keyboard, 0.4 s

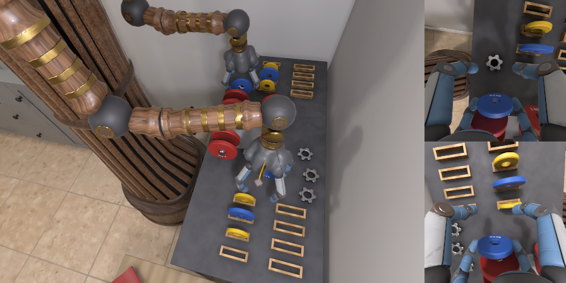R 96 719 304, -6 98 -19, -39 15 91, 112, tips 0 -64 179, 63 0 179, 3 68 179, -68 -3 179. L 62 716 777, 8 98 17, 79 -17 60, 112, tips 0 64 179, 64 0 179, 3 -68 179, -67 3 179. Base. Camera 1621, -8 84 54, 100 9 0

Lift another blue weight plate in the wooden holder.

R> d5 f9 w15 q6 j1 x15 middle -1 -3 -1 ring 3 1 -2 L> a8 f12 s15 i2 e6 j2 x15 middle -2 3 -2 ring 1 -2 -1
